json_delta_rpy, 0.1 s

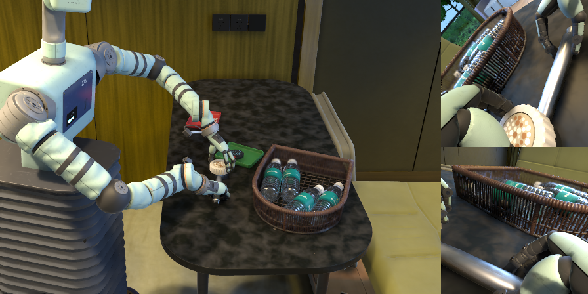R 492 148 17, -11 56 -82, 98 19 0, 19, tips 13 22 104, 18 54 105, 4 54 105. L 465 292 47, -1 -1 -100, -93 35 1, 64, tips 13 -2 106, 18 -79 107, 3 -79 105. Base. Camera 837 -1365 1041, -19 86 -48, 97 23 3

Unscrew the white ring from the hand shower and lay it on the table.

{"right": {"grip": 0.05}, "left": {"position": {"x": 0.6, "y": 0.3, "z": 0.1}, "rotation": {"roll": -0.1, "pitch": -0.2, "yaw": 11.0}, "grip": 0.61}}
